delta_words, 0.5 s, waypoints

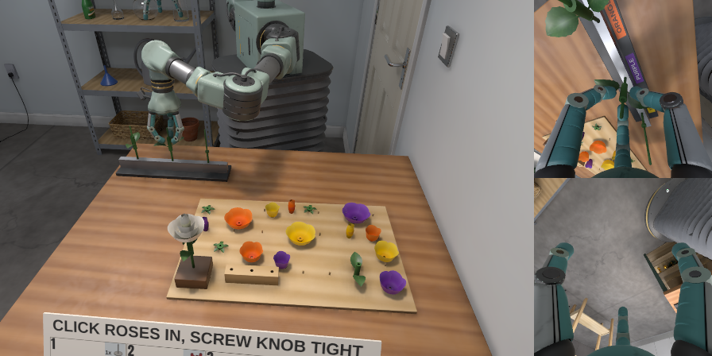R -444 329 1655, 0 100 0, 34 0 -94, 142, tips 0 -82 147, 71 41 147, -71 41 147. L -299 543 970, -4 100 -5, 0 5 100, 24, tips 0 20 146, 17 -10 147, -17 -10 147. Base. Camera 672, 0 58 81, 100 0 0

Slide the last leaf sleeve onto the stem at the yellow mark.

R right 0 tipaway 0 L right 69 up 38 near 59 ccw 5 open 1t500500500i500500500m500500500 B500500500
